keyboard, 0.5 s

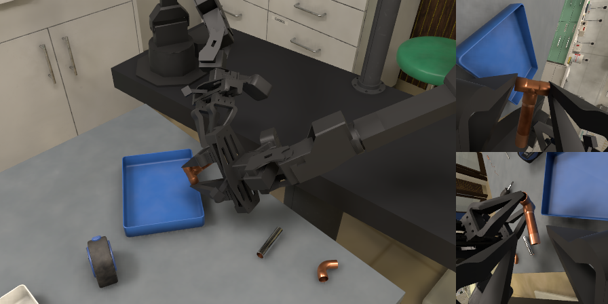R -31 523 631, -9 66 -75, -45 64 62, 38. L -61 550 570, -77 48 41, -37 -87 34, 38. Camera 663, 0 66 75, 100 0 0

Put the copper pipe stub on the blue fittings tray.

R> d6 f22 s14 l1 L> x10
